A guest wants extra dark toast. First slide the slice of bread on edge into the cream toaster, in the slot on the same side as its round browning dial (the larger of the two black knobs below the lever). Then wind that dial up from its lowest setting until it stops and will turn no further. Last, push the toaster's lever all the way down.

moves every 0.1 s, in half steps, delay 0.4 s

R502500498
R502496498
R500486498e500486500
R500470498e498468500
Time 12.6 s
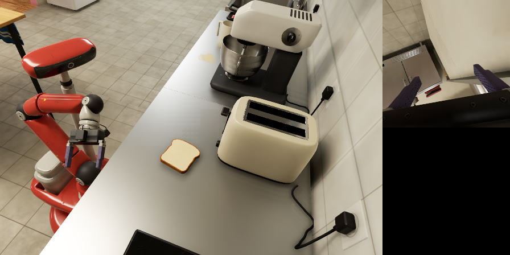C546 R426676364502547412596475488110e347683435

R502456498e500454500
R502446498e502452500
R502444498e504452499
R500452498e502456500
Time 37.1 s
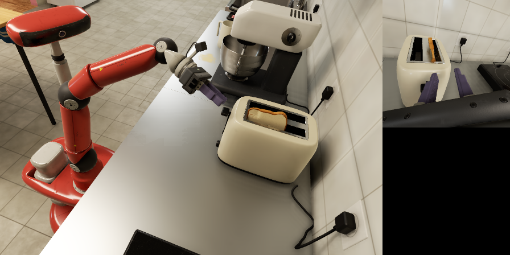C546 R534604378574530440457453423034e416629405

R507598495475518540500
R515580490479514535500
R516558488483512527500e560514482
R513536490488508518500
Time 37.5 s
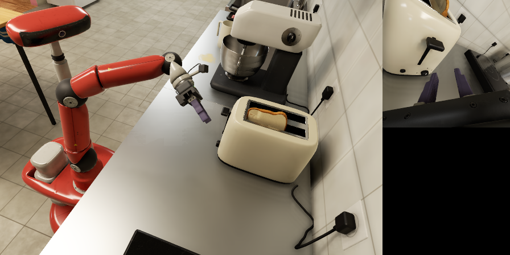C546 R528627380553536423468425442034e415629406

R505518493495504509500
R500506498499502504500
hold
hold
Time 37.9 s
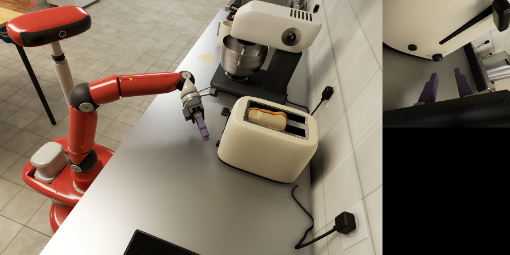C546 R530643379537534413482411457034e427631404

hold
R504498497500500500497
R509498495
R519498489
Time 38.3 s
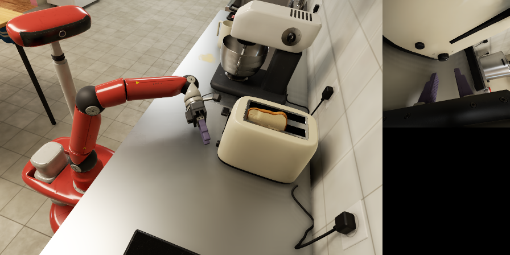C546 R531647378532533411487409462034e430632403

R523498489
R523498489
R519498491
R513498492
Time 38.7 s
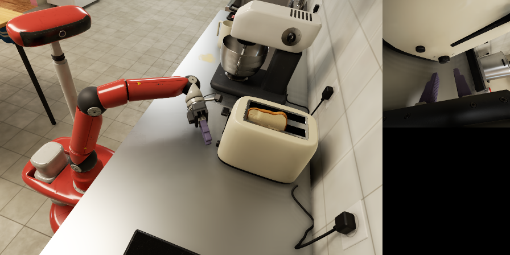C546 R533647378531533411487409462031e431633402

R509498495
hold
hold
hold
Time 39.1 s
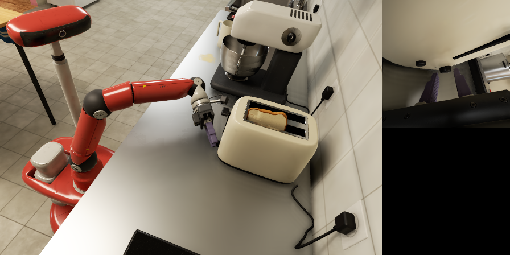C546 R538647376531533411487409462031e436634401

R498498500500500498488
hold
hold
hold
R498500500508500499500
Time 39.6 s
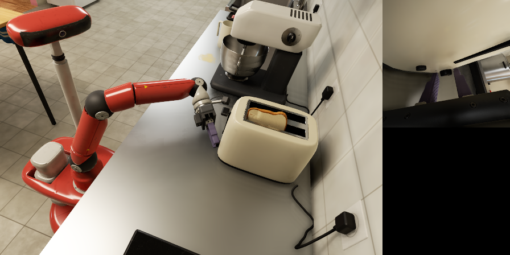C546 R539647375531533411487409462031e438635401

R498500500519500493495
R498502502535498487500
R498502502548498483500
R498502502556500480500
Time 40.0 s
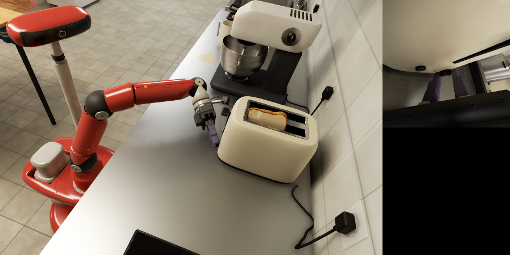C546 R539647375532533411486409462024e438635401

R498502502560500480500
R498502502560500480500
R498502502560500480500
R498502502560500480500
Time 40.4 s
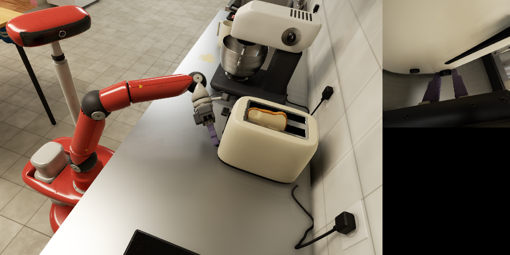C546 R539647376535549420480421442024e435634400

R498502502560500480500
R498500502560500480500
R498500502558500480500
R498500502558500480500
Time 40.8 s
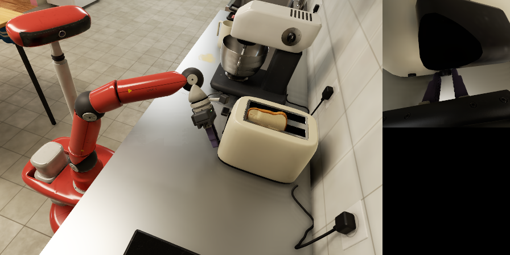C546 R539648376546575452470462413024e431633397

R498500502558500480500
R498500502560500480500
R498500502560500480500e474498485
R498500502558502480500
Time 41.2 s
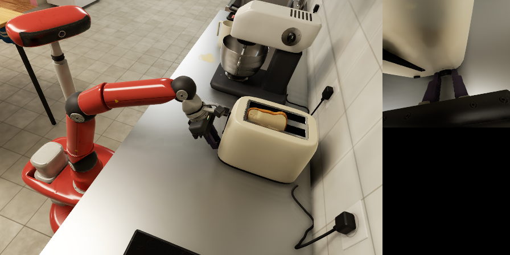C546 R540648377556581482468501405024e425632393

R498500500558502482500
R498500500560500482500
R498500500560500482500
R498500500552502483500
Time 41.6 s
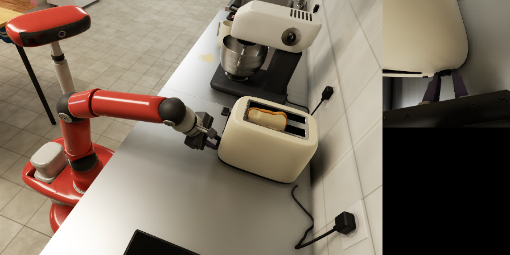C546 R540647378569569520473551418024e420631391

R498500498541502488500
R497500496525502492500
hold
R497500496502502500500
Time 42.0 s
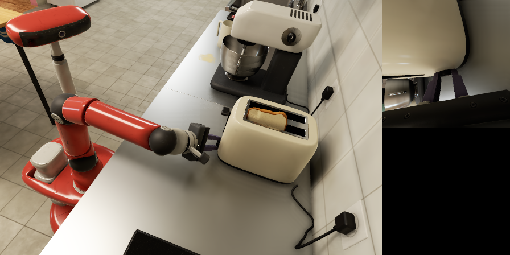C546 R540647378577544546484584448024e417631389

hold
hold
R498498498500500500500
hold
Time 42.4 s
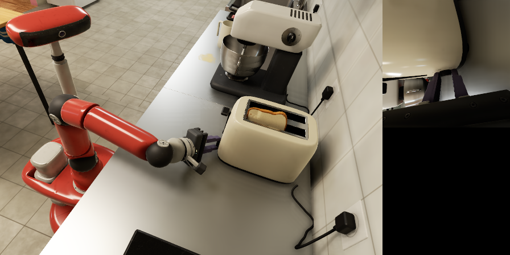C546 R540647378580532551488592462024e416631388

hold
hold
R498498498498500500510
R498498498498500500509
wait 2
R496502501494500503500
R496504499483502508500
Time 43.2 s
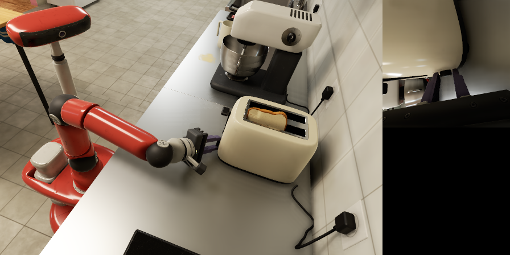C546 R540646378580532551488592462033e416631388

R495506497466502515500
R495504497450500521500
R496502499439500523500
R497502496433500523500
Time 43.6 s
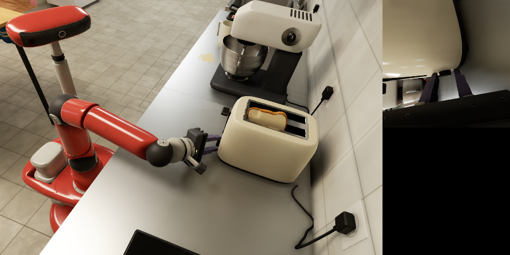C546 R540647378579534550487590459033e416631388

R497500496433500523500
R497500494433500525500
R495500495433500523500
R495500495433500523500
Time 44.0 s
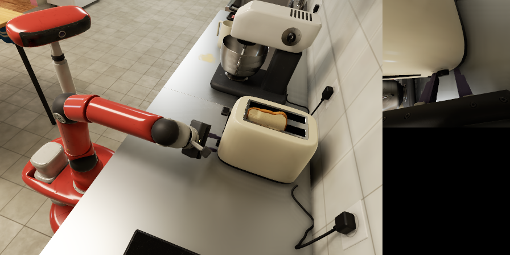C546 R540648378574557536477571434033e417631390

R495498495433500523500
R497500494433500523500
R497500494433500523500
R495498495431500524500
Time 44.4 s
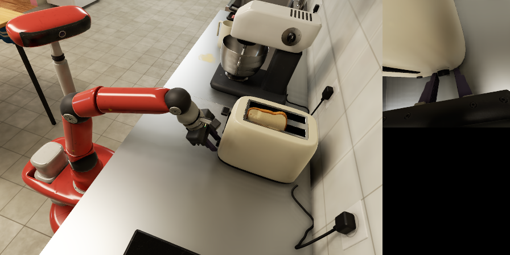C546 R540648377562578502469528409033e422631392

R495498497431500524500
R495496497433500523500
R495498495433500525500
R497498494433502525500
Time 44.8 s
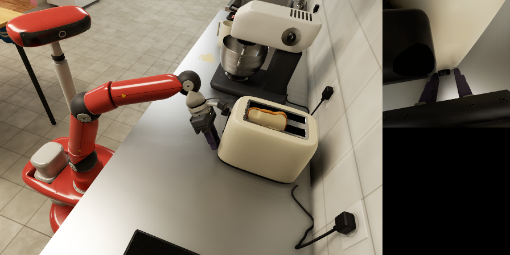C546 R539648376548578459469471409033e429633395

R497496496438500521500
R498496498450500517500
R495496497465500511500
R498498498483500506500
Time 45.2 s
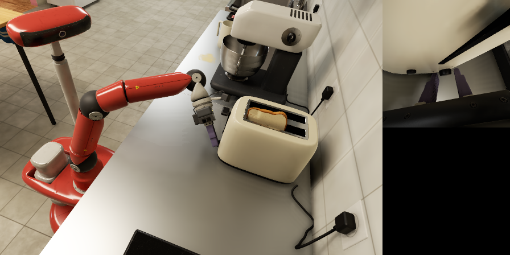C546 R539648376536557426478428434033e434634399

hold
hold
R498498498500500500486
hold
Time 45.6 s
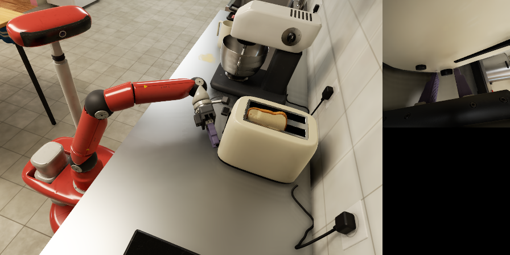C546 R539648376532535412487409460033e437635402

hold
R498502500
R498502500502500500500
R498502500511500494500
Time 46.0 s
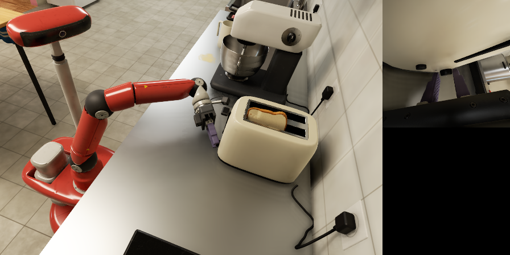C546 R539647375531533411488408462023e437635402

R500500500525500489500
R500502502540500484500e494498485
R500502502552500481500
R500500502558500478500
R500500502560500478500
